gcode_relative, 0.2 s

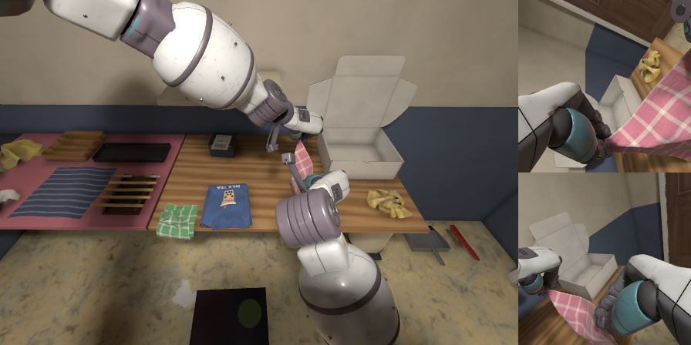R 594 -133 1066, 71 23 -66, 30 -95 0, 0, tips 21 51 154, 30 63 155, 6 58 154. L 796 -135 1069, 59 -1 -81, -11 99 -9, 0, tips 19 -49 154, 30 -63 155, 6 -61 155. Base. Head 0 43. Camera 165 0 1504, 73 0 -68, 0 -100 0

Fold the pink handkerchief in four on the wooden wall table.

T1 G91 G1 X0.0 Y0.0 Z0.0 A0.0 B0.0 C0.0 S0.6
